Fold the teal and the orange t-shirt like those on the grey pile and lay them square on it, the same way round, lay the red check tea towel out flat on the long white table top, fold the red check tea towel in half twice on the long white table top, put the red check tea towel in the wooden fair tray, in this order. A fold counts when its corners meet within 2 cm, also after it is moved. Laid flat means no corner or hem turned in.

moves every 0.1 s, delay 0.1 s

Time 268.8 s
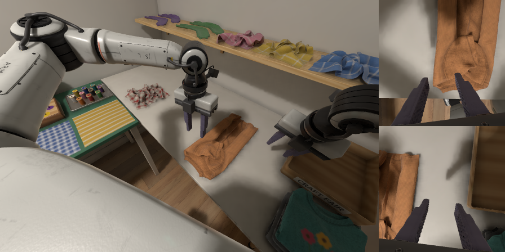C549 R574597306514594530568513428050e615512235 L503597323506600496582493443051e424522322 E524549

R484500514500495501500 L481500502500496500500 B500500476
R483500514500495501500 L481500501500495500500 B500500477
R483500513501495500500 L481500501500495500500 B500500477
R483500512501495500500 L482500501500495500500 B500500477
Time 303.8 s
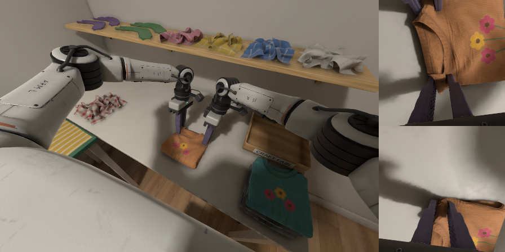C549 R516623329481597483455476414022e563543275 L485623345491596475453474416022e430536325 E524549

R496503495 L497504497
R497503496498499501494 L497504497500500500493
R497504495 L497504496
R498503496499500500493 L498505497500500501493
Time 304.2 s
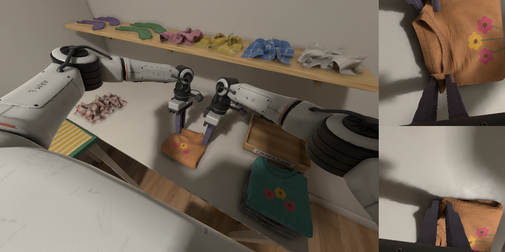C549 R515623328480596480456473414013e562544275 L485623344490596475453473416015e429536325 E524549

R498504497499500500493 L498505498499500501493
L498505498499500500494
L498506498500500500494
L499506499500500500495
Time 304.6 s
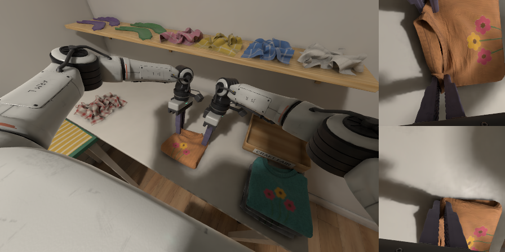C549 R514623327479596480456473414009e562544275 L485622343490596474453473416010e429536325 E524549

L499506499500500501495
L499506499500500501495
R500504499500500500495 L498506499500500500500
hold
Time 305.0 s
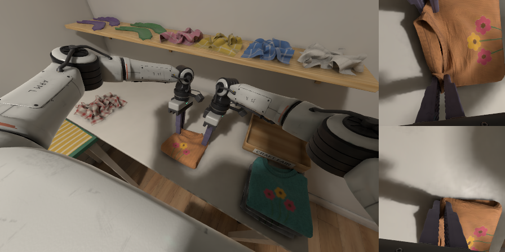C549 R514623327479596480456473414009e562544275 L485622343490596474453473416009e430536325 E524549

L499506499
R500504499
hold
hold
R500501499 L498503498
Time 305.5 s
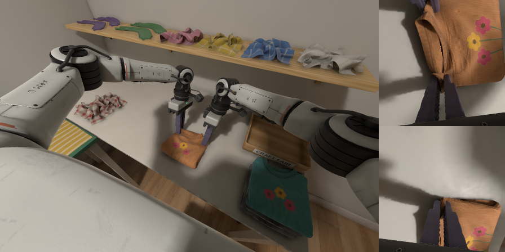C549 R514623327479596480456473414007e563544275 L485622343490596474453473416009e429536325 E524549

R499498498500500499500 L498499497
R499494497501500499500 L497496496501500500500
R498491496e508489499 L496492496
R497487495501500499500 L496488495501500499500e490490498
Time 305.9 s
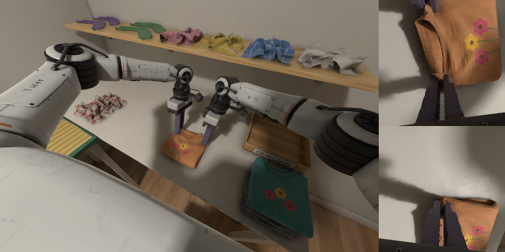C549 R514620325480596481456474414007e564542275 L484620342490596475453474416008e428535324 E524549

R497485494501500499500 L496485493501500499500
R496484492501500499500 L496483492502500499500
R496484491502500499500 L495484492
R495482491 L495483491501500499500
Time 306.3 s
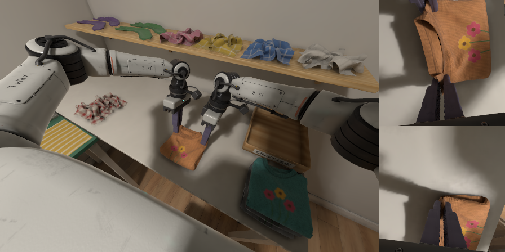C549 R512615322481597483455476414007e568537274 L482614339492597478452477415007e423531323 E524549

R494482490501501499500 L494483489502500499500
R494484489502501499500 L494483489
R494485488 L494485489501500499500
R495487490501500500500 L495487490501500499500
